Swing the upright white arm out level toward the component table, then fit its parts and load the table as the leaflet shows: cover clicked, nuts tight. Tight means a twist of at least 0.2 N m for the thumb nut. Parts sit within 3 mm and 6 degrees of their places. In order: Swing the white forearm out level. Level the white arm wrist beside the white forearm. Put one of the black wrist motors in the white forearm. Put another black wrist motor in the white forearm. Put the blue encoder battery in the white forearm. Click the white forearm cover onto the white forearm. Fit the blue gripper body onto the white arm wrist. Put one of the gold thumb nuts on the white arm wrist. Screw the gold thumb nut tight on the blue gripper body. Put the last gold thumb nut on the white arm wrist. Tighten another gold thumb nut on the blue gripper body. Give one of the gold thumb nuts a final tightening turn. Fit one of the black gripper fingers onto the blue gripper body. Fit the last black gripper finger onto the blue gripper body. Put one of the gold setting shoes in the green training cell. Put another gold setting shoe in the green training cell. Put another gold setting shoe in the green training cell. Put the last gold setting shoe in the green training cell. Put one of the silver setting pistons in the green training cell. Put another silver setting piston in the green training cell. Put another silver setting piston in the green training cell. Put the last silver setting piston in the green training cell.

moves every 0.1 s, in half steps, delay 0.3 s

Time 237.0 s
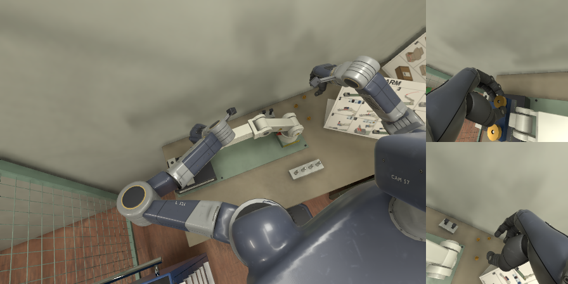C566 R578678374500600501482499598019t514523624i515571626m507543574r491540566l478539559e640676329 L468698335500600499576500435017t515470624i524438625m505439625r490459557l478459552e437632257

Lt499470487m501513494
L500498500502502501500t498473489i498515495m501511495
Lt498474490i498514495m501510496
Lt500470488i497516494m500511495
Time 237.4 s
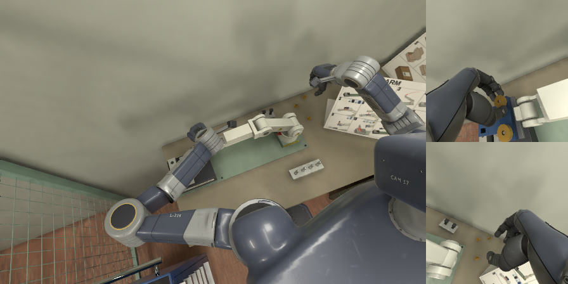C566 R577677374500600501482499598019t514523624i515571626m507543574r491540566l478539559e640676329 L468698335500600500552500415017t517470624i524437625m505440624r490457556l478458551e436628250

L503498499500504500500
L503498499500520500500t501471489
L503498499500538500500t501472489i497515495
L501498498500546500500e501468474
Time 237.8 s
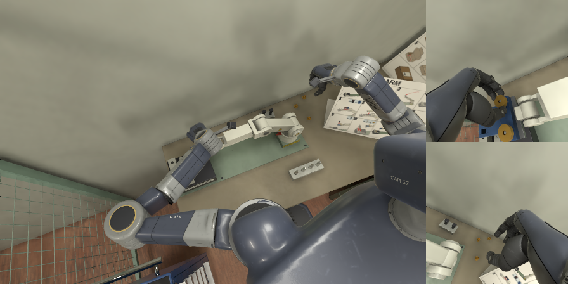C566 R577677374500600501482499598019t514523624i515571626m507543574r491540566l478539559e640676329 L468698335500600500552500414017t515470624i524437625m506439625r490457556l478458551e436628249

L503498499501544498500
L503498499501526498500
Lt498473489m499510495
L503498499500502500500
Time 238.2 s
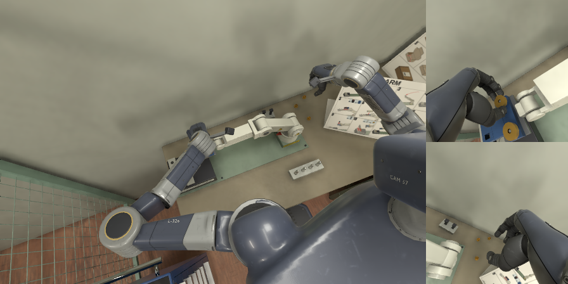C566 R577677374500600501482499598019t514523624i515571626m507543574r491540566l478539559e640676329 L468698335499600500527500404017t516470624i524437625m506439625r490457556l478458551e436623244

hold
hold
L503498499500520500500t498471488i498516494m501511495
L503498499500540500500
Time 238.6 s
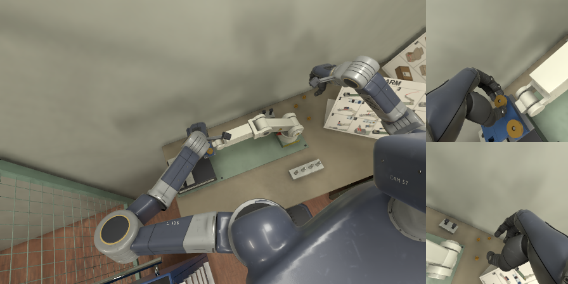C566 R577677374500600501482499598019t514523624i515571626m507543574r491540566l478539559e640676329 L468698335500600500519500402017t516470624i524437625m505440624r490457556l478458551e436622243

L503498497500546500500
L503498497500544500500e506460511
L503498499500528500500t497472489m499510495
hold
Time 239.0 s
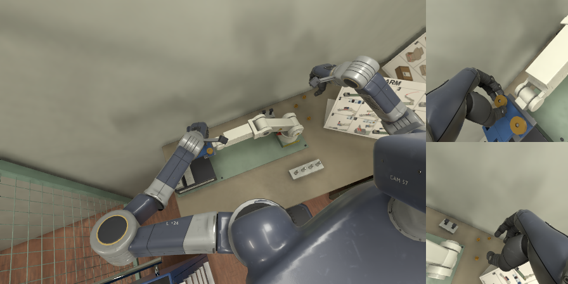C566 R577677374500600501482499598019t514523624i515571626m507543574r491540566l478539559e640676329 L467698335500600500497500400016t516470624i525437625m507440624r490457556l478458551e437616243

hold
L503498497
Lt497479493i497512496m500507497
Lt499493498i499504499m500503499
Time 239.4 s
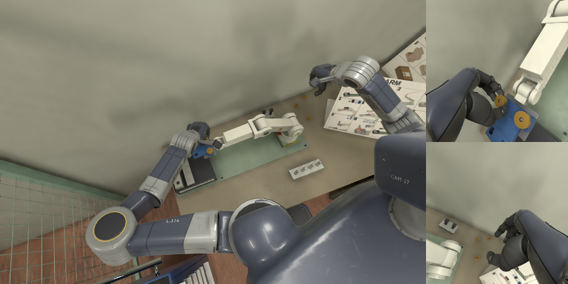C566 R577677374500600501482499598019t514523624i515571626m507543574r491540566l478539559e640676329 L467698335500600500485500401016t517470624i525437625m506440624r490457556l478458551e437613244

Lt500501500i500499500m500499500
Lt500502500i501498500m500498500
Lt499503500i500497500m500497500
Lt499504500i500496500m500496500
Lt499505500i500495500m500492500r500502504l501502503
Lt499503500m501493500r500501504l500501503
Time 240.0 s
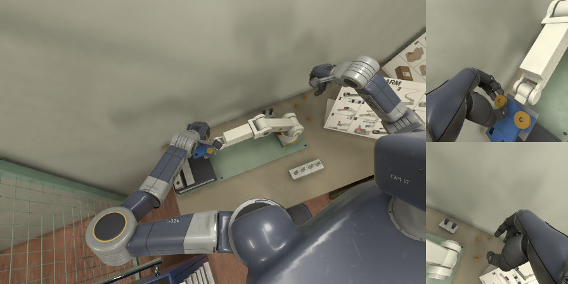C566 R577677374500600501482499598019t514523624i515571626m507543574r491540566l478539559e640676329 L468698335500600500485500401021t517473624i525435626m506438625r490457556l478458551e437613244

Lt499502500i499498500r500502507l501502505
Lm500499501l500501503
L501498498500498500500r500501505
L503500497500480500500t499500500r500500502l500500502e498516499
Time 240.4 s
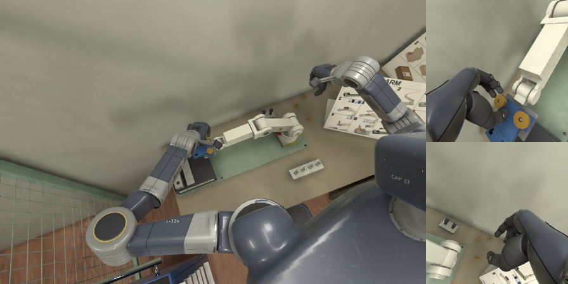C566 R577677374500600501482499598019t514523624i515571626m507543574r491540566l478539559e640676329 L468698335500600500485500401032t516477624i525430626m506430625r490459560l478459554e437613244

L503500497500460500500r500500502e493550490
L503498499502448501500e492580488
Re499500502 L500498500501444503500l501500502e497582501
L500498500499430502500
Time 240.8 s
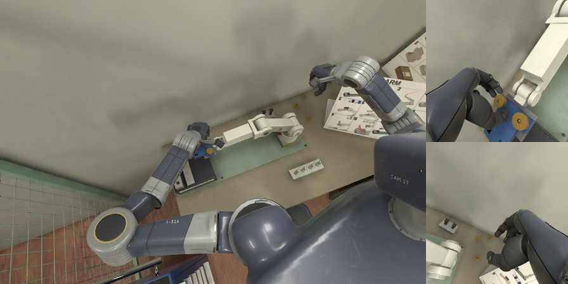C566 R577678374500600501482499598019t514523624i515571626m507543574r491540566l478539559e640676329 L468699335500600499495499400033t515478624i524430626m506429626r490460565l478460557e437614243

L500498500500410500500
L502498501500396500500e513554595
L504500500499394502500e520540614
L505500498499424502500
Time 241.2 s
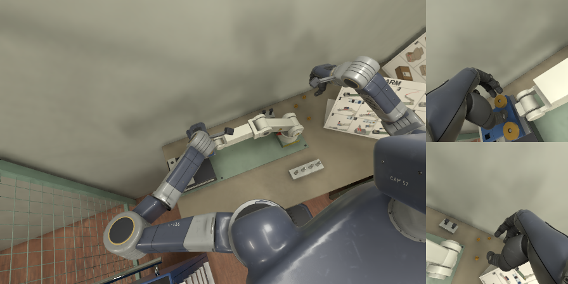C566 R577677374500600501482499598019t514523624i515571626m507543574r491540566l478539559e640676329 L468698335500600500542500409033t515477624i524430626m506429626r490460566l479460559e436631244

L503500497499466502500
hold
hold
Lt500499500i500503500m500502500
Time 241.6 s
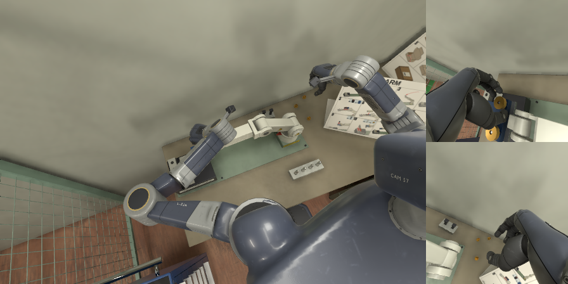C566 R578678375500600501482499598019t514523624i515571626m507543574r491540566l478539559e640676329 L468698335500600501588500453033t515477624i524430626m506429626r490460566l479460559e440641263

Lt500490500i500506500m500506500
Lt500489500i500506500
Lt500496500i500506500m500506500
hold
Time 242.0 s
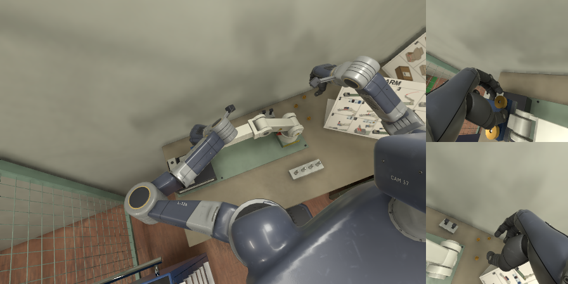C566 R577677374500600501482499598019t514523624i515571626m507543574r491540566l478539559e640676329 L468698335500600500588500453031t515477624i524431626m506431626r490460566l479460559e440641263

Lt502485495i499508497m500507497r500500499l500500499
Lt504468487i498515494m500513493r500500497l500500497
Lt506457478i497520491m499518490
Lr500500497l501500498
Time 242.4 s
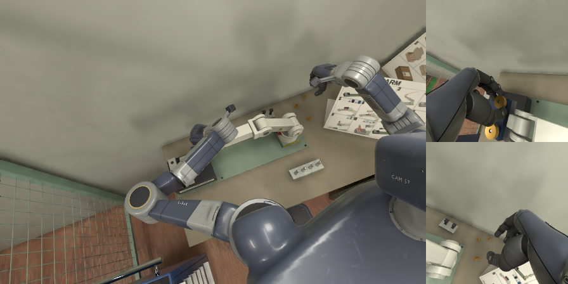C566 R577677374500600501482499598019t514523624i515571626m507543574r491540566l478539559e640676329 L468698335500600500588500453019t515472624i524438626m506437625r490460566l479460559e440641264

L498496499500516500500t506458478i496521491m500519491r500500497l501499498
L498496499500536500500t506459479m501518491l501499498
L498498499500548500500t505462481i496519492m499517492r500500497l500500498e486478452
L500498500502552501500t502465485i496516494m498514494l500500498
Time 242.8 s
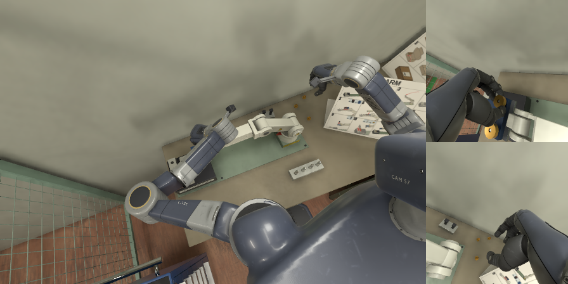C566 R578678374500600501482499598019t514523624i515571626m507543574r491540566l478539559e640676329 L468698335500600500586500449016t515469624i525439625m506438624r490460562l479460556e439640262

L502496501502536501500t499470488i496514495m500509496r500499497l500500498
L502498501502516501500t496474490i497513496m501506497l500499498
L502498501t494477491i498512496m500505497r500499498l500499498
Lt493479493m500504498r500499498
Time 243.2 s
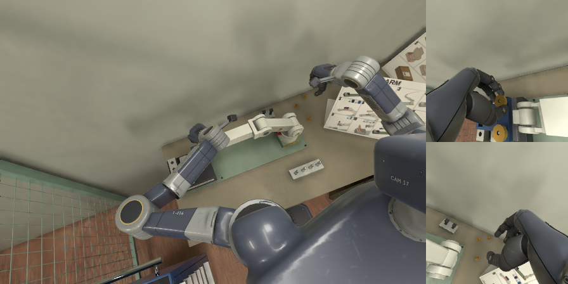C566 R577677374500600501482499598019t514523624i515571626m507543574r491540566l478539559e640676329 L468698335500600500566500425016t521470624i524437625m506441624r490460559l479460553e437637253

Lt495481494i498511496r500499499
Lt497491498i499505499m500502499
Lt501500500i500499500m501500500r500501501l500500501
Lt500501499i500498500m500498500
Lt500502499i500497500m500497500
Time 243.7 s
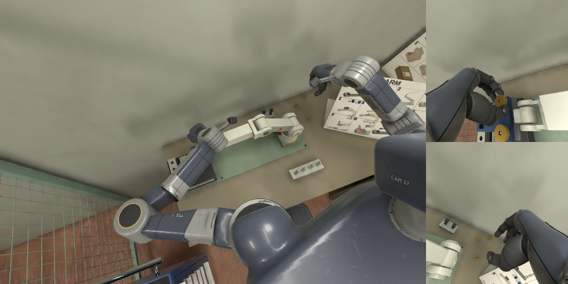C566 R577677374500600501482499598019t514523624i515571626m507543574r491540566l478539559e640676329 L468698335500600500565500424017t521471624i524437625m506440624r490459557l478459551e437637252

Lt499503500i500496500m500496500
Lt497506500i500494500m500491500r500500502l500500501
Lt495505500m500492501r500499504l501503503
Lt496503500r500500504l501502504
Lt497500500l500500502
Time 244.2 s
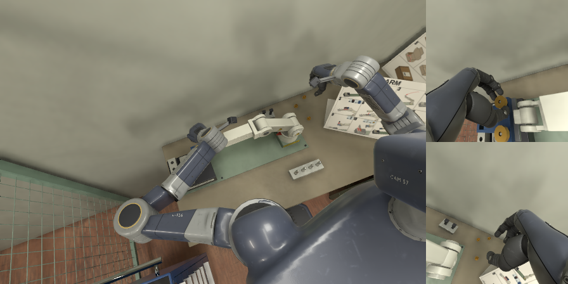C566 R577677374500600501482499598019t514523624i515571626m507543574r491540566l478539559e640676329 L468698335500600500564501423024t521474624i524433626m506437624r490460558l478459552e437637252

Lr500500502l500500502
Lr500500502
Lt499500500r500500502l500500502
Lr500500502
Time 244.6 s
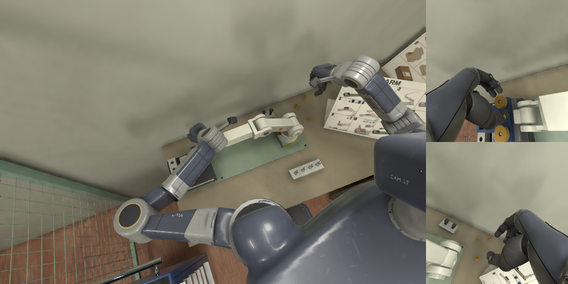C566 R577677374500600501482499598019t514523624i515571626m507543574r491540566l478539559e640676329 L468698335500600500564501423034t516478624i524429626m506429625r490460563l478461557e437637252

Lr500500502l501500502
Lt500499500r500500502
L502490496
L504480495498498499500l500500501
L505478489498488499500e500490511
L508482482500478500500e500494515
L509490474502470501500e503504519
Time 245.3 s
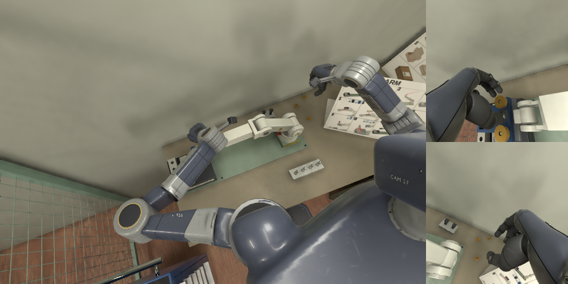C566 R577677374500600501482499598019t514523624i515571626m507543574r491540566l478539559e640676329 L468698335500600500564501423033t515477624i524429626m506429625r490460566l479461559e437636252

L514496469500466500500e506510527
L514498469500464500500
L514498469500464500500
L511504470500466500500
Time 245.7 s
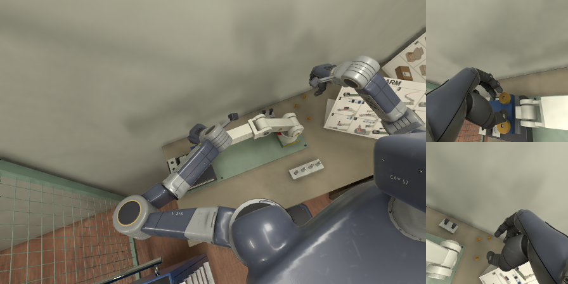C566 R577677374500600501482499598019t514523624i515571626m507543574r491540566l478539559e640676329 L469694331500600500577500436033t515477624i524429626m506429625r490460566l479461560e437636256

L510508472498470499500
L509516480497478501500
L507522490499490502500e506510516
L502518495500496500500
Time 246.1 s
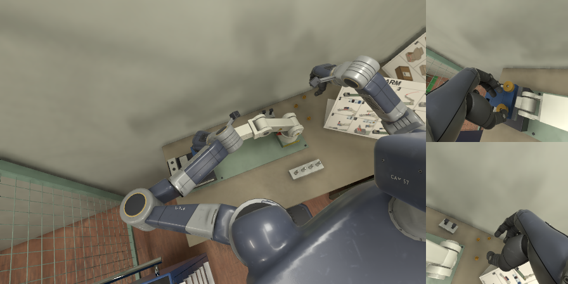C566 R577677374500600501482499598019t514523624i515571626m507543574r491540566l478539559e640676329 L472694325500600501590500456033t515477624i524429626m506429625r490460566l479461560e439640259

hold
hold
hold
L499500497t500497500i500505500m501504500
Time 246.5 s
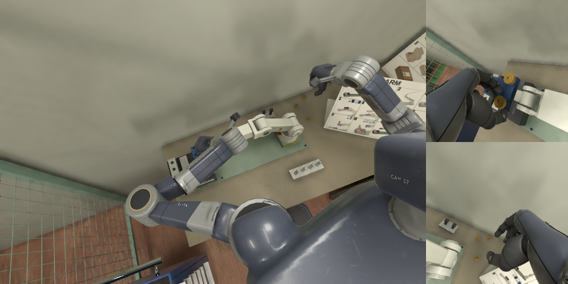C566 R577678374500600501482499598019t514523624i515571626m507543574r491540566l478539559e640676329 L473698322500600500594500466033t515477624i524429626m506429625r490460566l479461560e440643262

Lt500490500i500511500m501511500
Lt500490498i499506499m500505498r500500499l500500499
Lt500499500i500503500m500502500r499500500l501500500
Lt500492498i499505499m499505499
Lt502476492i498515496m499513496r500500498l500500498
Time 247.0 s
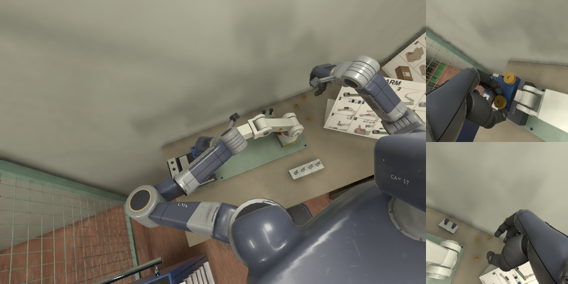C566 R577677374500600501482499598019t514523624i515571626m507543574r491540566l478539559e640676329 L473698322500600500594500466021t515472624i524436626m507436626r490460566l479461560e440643261

Lt504461482i497522492m499520491r500500497
L501498498t505458478i496523490m499520489l501500497
L501498498500504500500t505457478m499520490r500500497l501499497
L501498498500522500500t505460480m501517491r500500497
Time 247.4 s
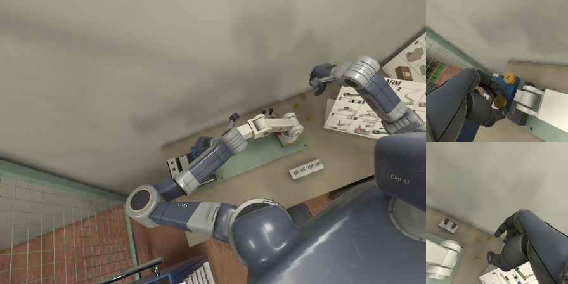C566 R577677374500600501482499598019t514523624i515571626m507543574r491540566l478539559e640676329 L473698322500600500594500466017t516471624i524438625m506438625r490460565l479461558e440643261

L499498497500542500500t504462482m505514493r500500497l500500498
L497498497500550500500t502465484i500522491m505512494r500499497l500500498e485466445
L499498497500552500500t500468486i501519493m503511495l500500498
L501498498502552501500t499471488i500517494m502510495r500499497l500499498
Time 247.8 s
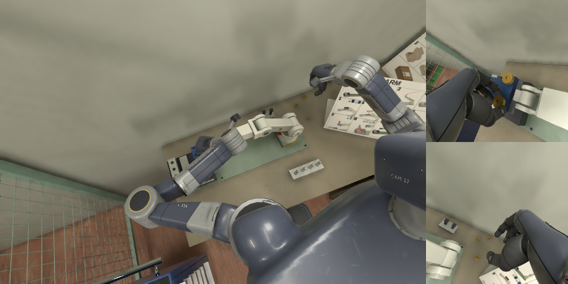C566 R578678374500600501482499598019t514523624i515571626m507543574r491540566l478539559e640676329 L473698323500600500589500455015t517469624i520437625m501442624r490460561l479460555e438640257

L502498501502554501500t498474490i498515495m501509496l500499498e493462438
L500498500500554500500t499478492i497513496m500509496r500499498
L501498498500548500500t500480493i497511496m500508496l500499499
L501498498501530498500t499481494m500507497r500499499
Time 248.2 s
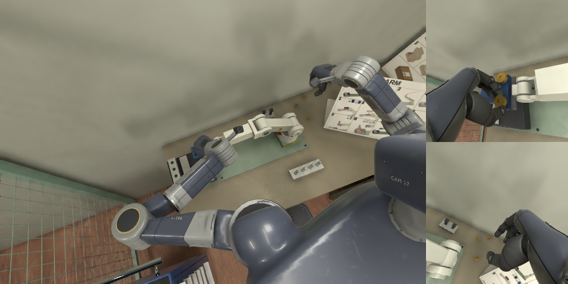C566 R577677374500600501482499598019t514523624i515571626m507543574r491540566l478539559e640676329 L473698322500600500566500424016t515470624i525438625m506439625r490459558l478459552e436633244

Lr500499499
Lt499476491i497514495m500509496
L503498499t500472489i497515494m500511495
L503498499502504501500t500469487i497517493m500513494
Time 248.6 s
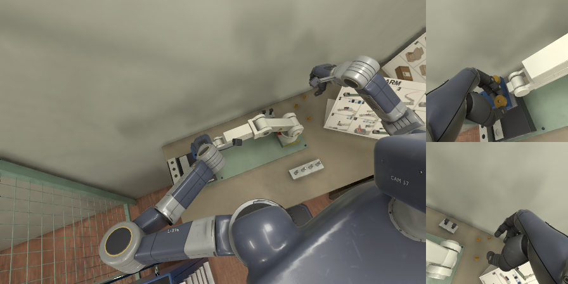C566 R577677374500600501482499598019t514523624i515571626m507543574r491540566l478539559e640676329 L472698322500600500542500409017t516470624i524438626m506439625r490458556l478458551e436628237

L503498499500520500500t501467486i497518493m500514494
L503498499500536500500t501466485i497518493e503460484
L503498499500546500500t501467486
L503498499500544500500t500469487i497517494m499512494
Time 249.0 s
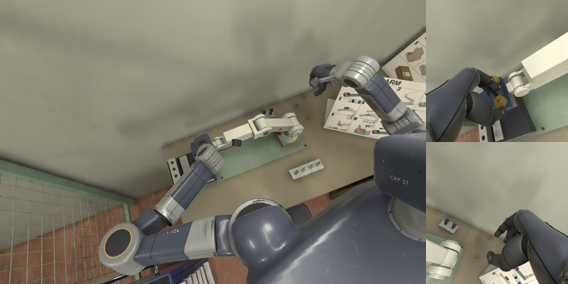C566 R577677374500600501482499598019t514523624i515571626m507543574r491540566l478539559e640676329 L472698322500600500541500409017t516470624i524438625m506440625r490457556l478458551e437628236

L503498499500528500500t499471488i497516494m499511495
Lt497473490m500510496
Lt497474490i497516494m500509496
Lt497475491i498515495
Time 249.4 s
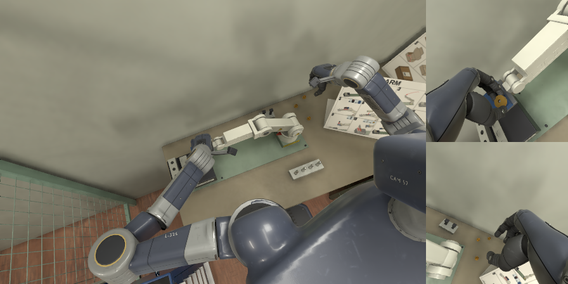C566 R577677374500600501482499598019t514523624i515571626m507543574r491540566l478539559e640676329 L472698322500600500512500401017t517470624i524438626m506440625r490457556l478458551e437618233

Lt497481494i498511496m500506497
Lt501494499i499504499m500502499
Lt504501500i499499500m500499500
Lt504502500i500498500m500497500
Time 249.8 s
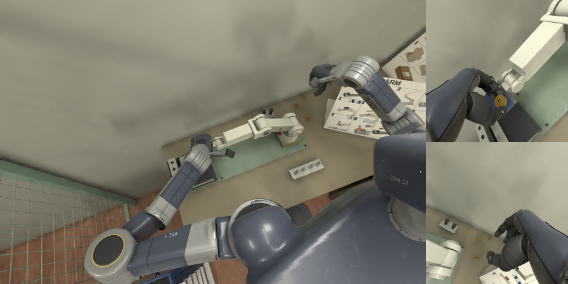C566 R577677374500600501482499598019t514523624i515571626m507543574r491540566l478539559e640676329 L472698322500600500508500400016t513470624i525437626m505441624r490457556l478458551e438617233

Lt503503500i500497500m500496500
Lt502504500i500496500m500496500
Lt500506500i500494500m501491501r500500503l501502502
Lt499503500r500501504l500501502
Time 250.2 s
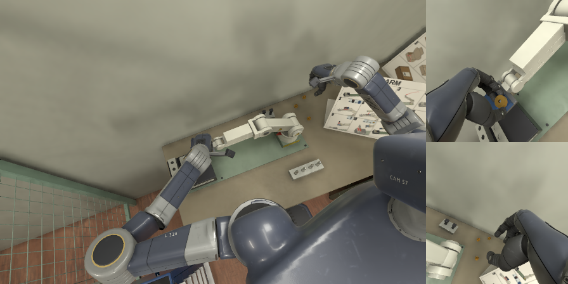C566 R577677374500600501482499598019t514523624i515571626m507543574r491540566l478539559e640676329 L472698322500600500508500400021t515473624i524435626m505438624r490457556l478458551e438616233

Lr500502507l500502505
Lr500501504
L501500498500494500500m500496501r500500504
L501502498500464500500r500500502l501500502
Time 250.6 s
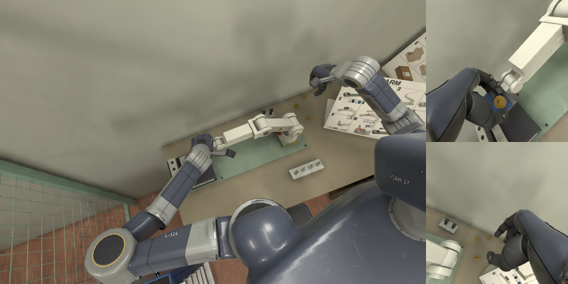C566 R577677374500600501482499598019t514523624i515571626m507543574r491540566l478539559e640676329 L473698322500600500508500400032t516478624i524429626m506432625r490458559l478459553e438616233

L500500500500430500500m500496501r500500502e491578531
L497500501500412500500r500500502l501500502
L500500500500410500500m500499500l500500502
L501500498499410502500m500501499r500501501e507560604
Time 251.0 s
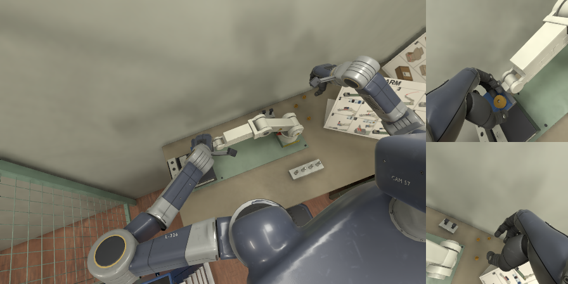C566 R578677374500600501482499598019t514523624i515571626m507543574r491540566l478539559e640676329 L473698322500600500525500403034t516478624i524429626m506430625r490459564l479461557e437626235

L503498497499416502500m500502499
L503498497499446502500
Lm500501500
hold
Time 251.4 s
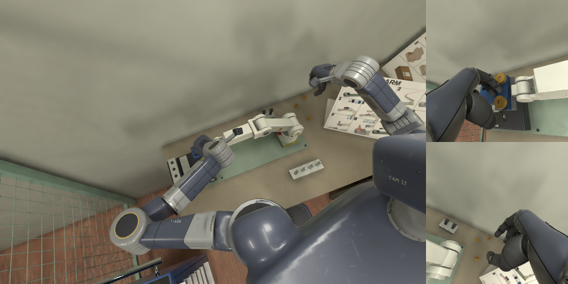C566 R577677374500600501482499598019t514523624i515571626m507543574r491540566l478539559e640676329 L472698323501600500575500433035t516478624i524429626m506428625r490459566l479461559e437637249

hold
Lt499496500i500506499m500504500
Lt499489500m500510500
Li500506500m500507500
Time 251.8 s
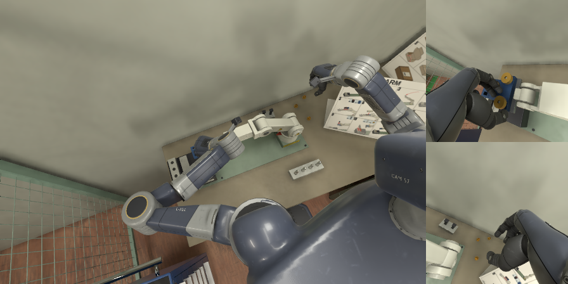C566 R577677374500600501482499598019t514523624i515571626m507543574r491540566l478539559e640676329 L472698322500600500588500453034t516478624i524429626m506429625r490460566l479461559e438641257

Lt500501500i500504500m500505500
Li500504500m500501500
Lt501490497i499503499m500504498
Lt503471491i498511497m499512495r500500498l500500498
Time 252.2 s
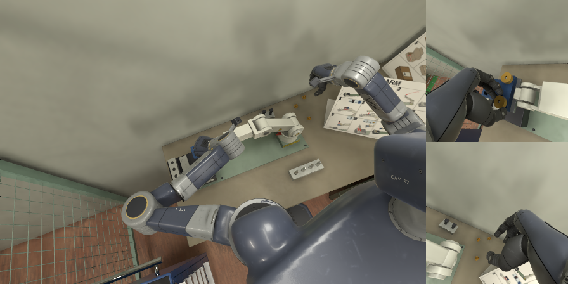C566 R577677374500600501482499598019t514523624i515571626m507543574r491540566l478539559e640676329 L473698322500600500588500453021t514472625i524435625m506436625r490460566l479461559e438641257

Lt504465486i497514494m499515493r500500497l501500497
L501498498500502500500t505465486i497516494m499516493r500500497
L501498498500520500500t506463483i497518493m499517492r500500497l501499498e492482479
L501498498500540500500t506460480i497520492m499519490r500500497l500500498
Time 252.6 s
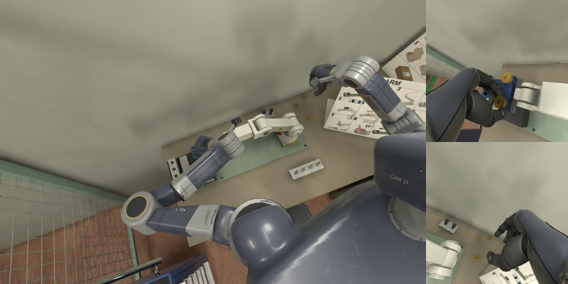C566 R577677374500600501482499598019t514523624i515571626m507543574r491540566l478539559e640676329 L473698322500600500588500453018t514471624i524437625m506438625r490460565l478461559e438641257

L499498497502550501500t505463483i498518493m500517492r500500497l500500498
L498498499502548501500t502471488i498514495m503511495r500500497l500500498e492466444
L500498500500530500500t501470487i498516494m504510495r500500497l500499498
Lt498469487l500499498
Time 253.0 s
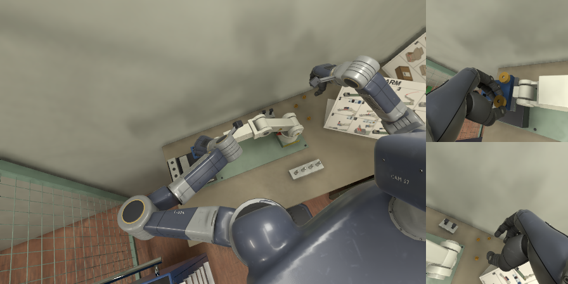C566 R577678374500600501482499598019t514523624i515571626m507543574r491540566l478539559e640676329 L473698322500600499580500440016t515469624i523437625m503440624r490460561l479460555e437638252

Lt496470487i498516494r499499498l500499498
Lt495471488i498514494m500510495
L503498499500500500500t494473489i498513495m500509496r500499499l500499499
Lr500498499
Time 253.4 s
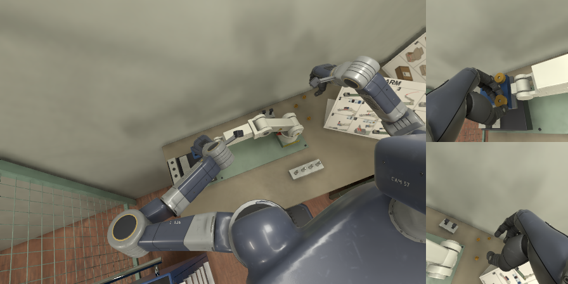C566 R577677374500600501482499598019t514523624i515571626m507543574r491540566l478539559e640676329 L472698322500600499564500424016t520469624i524437625m506440624r491460558l479459552e436634245

Lt493473489
hold
L501498498500500500500
hold
Lt492473489
hold
L501498498500500500500
hold
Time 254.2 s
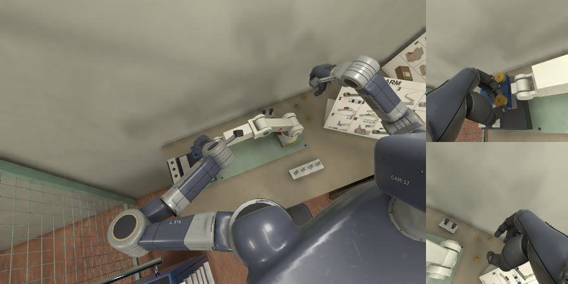C566 R577677374500600501482499598019t514523624i515571626m507543574r491540566l478539559e640676329 L472698322500600499565499424016t519469624i525437625m506440625r490458556l478458551e436634245

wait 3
Lt495485495i498508498m500505498
Lt499499500i500501500m500501500
Lt500501500i500499500m500499500
Lt500502500i500498500m500497500
Lt499503500i500496500m500496500
